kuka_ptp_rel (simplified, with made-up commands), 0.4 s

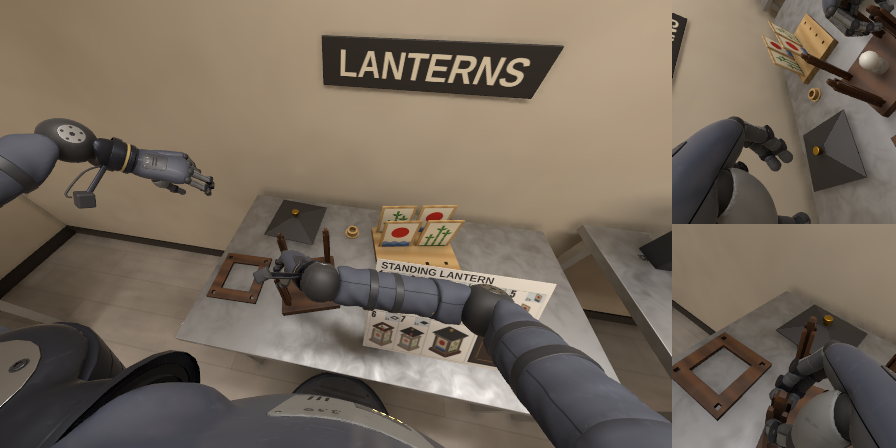R joints 49 4 -88 105 17 -66 90, 354 219 211, -17 44 -88, 93 37 0, 15, tips 15 31 124, 23 61 125, 6 61 125, -10 41 58, -21 38 54. L joints 71 94 -73 99 122 -56 -86, 475 467 371, 40 12 -91, -29 96 0, 50, tips 15 -14 124, 23 -80 125, 6 -79 125, -10 -40 66, -21 -39 60. Torso joints 837. Base. Head 12 50. Camera 125 16 763, 62 13 -77, 21 -98 0

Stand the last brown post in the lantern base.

R: PTP_REL {A1 -1.37, A2 0.33, A3 -0.69, A4 -1.38, A5 -1.47, A6 1.80, A7 -0.10}
R: GRIP(0.2)
L: GRIP(49.8)
